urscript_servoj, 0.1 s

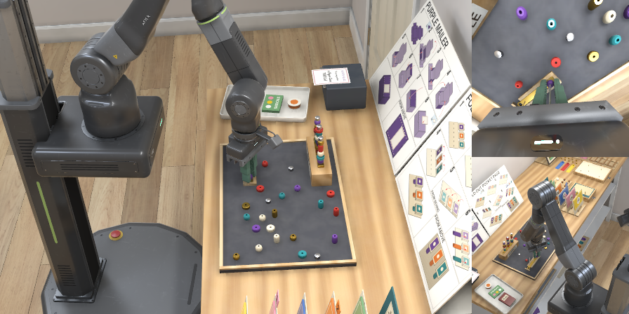R joints 11 46 108 0 26 19, 426 -138 32, 0 0 -100, -50 -87 0, 15. Torso joints 488. Camera 597 -1517 1244, -11 76 -64, 99 9 -6
servoj([0.1929, 0.8045, 1.8909, -0.0022, 0.4484, 0.3309])
rq_move(221)
set_torso([0.488])

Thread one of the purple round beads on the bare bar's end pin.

servoj([0.1908, 0.8062, 1.8904, -0.0019, 0.4487, 0.3327])
rq_move(189)
